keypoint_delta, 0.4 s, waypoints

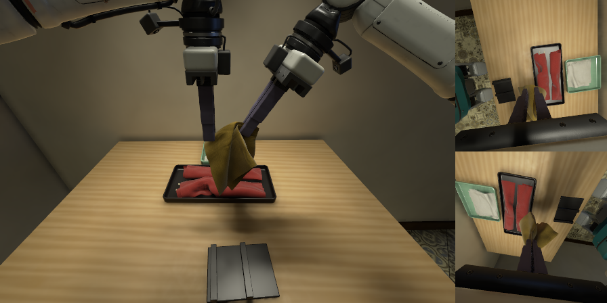R 41 176 345, -50 86 2, 1 3 -100, 3. L -40 184 343, 0 100 2, -2 -2 100, 17. Base. Head 0 34. Camera 452, 0 57 82, 100 0 0

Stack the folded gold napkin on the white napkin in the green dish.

R497495499511507492511506501 L491497497511500508512500492 B500500500 E500501
